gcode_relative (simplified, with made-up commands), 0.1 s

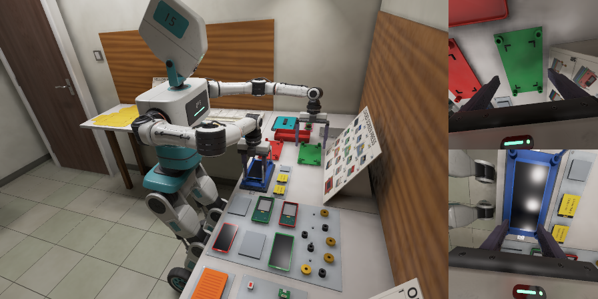R 395 -35 858, 0 0 -100, 100 0 0, 71. L 609 277 861, 0 -26 -97, 100 1 0, 122. Base. Camera 632 -896 1516, -34 80 -50, 93 35 -9

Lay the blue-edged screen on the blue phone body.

T1 G91 G1 X0.0 Y-0.8 Z-2.8 A0.0 B0.0 C0.0 S57.1
